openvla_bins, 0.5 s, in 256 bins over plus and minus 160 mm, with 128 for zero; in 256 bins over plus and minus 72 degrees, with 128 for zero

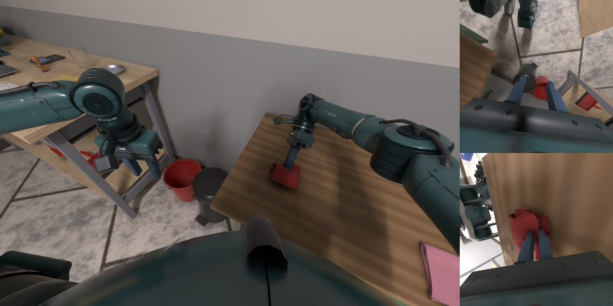R 200 42 594, -30 93 20, 13 -16 98, 12. L -206 46 429, 0 68 73, -99 -9 8, 40. Base. Camera 1294, 0 -68 -73

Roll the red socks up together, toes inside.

131 102 110 135 129 127 97 128 128 128 128 128 128 93 128 128 128
